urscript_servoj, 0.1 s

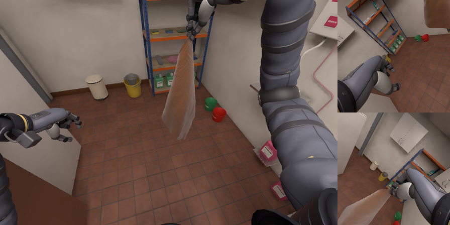R joints 80 34 -20 114 58 -109 30, 516 -189 586, 36 12 -93, 88 29 38, 0, tips 14 41 125, 17 51 126, 6 45 62, -10 43 56, -22 42 51. L joints 28 27 2 128 49 -102 0, 486 220 318, 15 -9 -98, -85 49 -18, 20, tips 15 -22 124, 15 -72 126, 6 -43 74, -10 -40 66, -21 -39 59. Torso joints 802. Base. Head -15 45. Camera 125 -20 696, 69 -18 -70, -26 -97 0
servoj([1.3943, 0.5875, -0.3571, 1.9898, 1.0091, -1.9005, 0.5166]) # right
rq_move(255) # right
set_thumb([0.014, 0.041, 0.125]) # right
set_index([0.017, 0.051, 0.126]) # right
set_middle([0.006, 0.045, 0.062]) # right
set_ring([-0.010, 0.043, 0.056]) # right
set_little([-0.022, 0.042, 0.051]) # right
servoj([0.4836, 0.4688, 0.0274, 2.2321, 0.8617, -1.7860, 0.0044]) # left
rq_move(201) # left
set_thumb([0.015, -0.022, 0.124]) # left
set_index([0.015, -0.072, 0.126]) # left
set_middle([0.006, -0.043, 0.074]) # left
set_ring([-0.010, -0.040, 0.066]) # left
set_little([-0.021, -0.039, 0.059]) # left
set_torso([0.802])
set_base([0.000, 0.000, 0.0000])
set_head([-0.2623, 0.7840])

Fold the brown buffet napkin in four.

servoj([1.3903, 0.5894, -0.3561, 1.9848, 1.0081, -1.8950, 0.5111]) # right
set_thumb([0.016, 0.055, 0.120]) # right
set_index([0.019, 0.038, 0.121]) # right
set_middle([0.006, 0.045, 0.063]) # right
set_ring([-0.011, 0.044, 0.055]) # right
set_little([-0.021, 0.041, 0.051]) # right
servoj([0.4873, 0.4670, 0.0212, 2.2266, 0.8573, -1.7845, 0.0042]) # left
set_middle([0.006, -0.044, 0.074]) # left
set_base([0.013, 0.000, -0.0300])
set_head([-0.2604, 0.7839])
